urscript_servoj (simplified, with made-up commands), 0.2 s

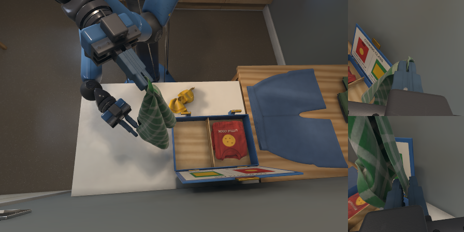R joints -6 2 94 76 -41 -75, 602 -14 330, 69 72 -9, 72 -69 0, 12. L joints -43 39 110 -73 -101 44, 578 38 639, 75 59 -31, 65 -73 20, 2. Torso joints 832. Base. Camera 751 64 947, -31 9 -95, 6 100 7
right: servoj([-0.1132, 0.0361, 1.6354, 1.3207, -0.7159, -1.3148])
right: rq_move(223)
left: servoj([-0.7494, 0.6787, 1.9204, -1.2721, -1.7626, 0.7614])
left: rq_move(250)
set_torso([0.832])
set_base([0.000, 0.000, 0.0000])

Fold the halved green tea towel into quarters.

right: servoj([-0.1127, 0.0340, 1.6641, 1.2399, -0.7348, -1.2371])
left: servoj([-0.7494, 0.6793, 1.9195, -1.2730, -1.7630, 0.7622])
left: rq_move(255)
set_base([0.000, 0.000, -0.0002])
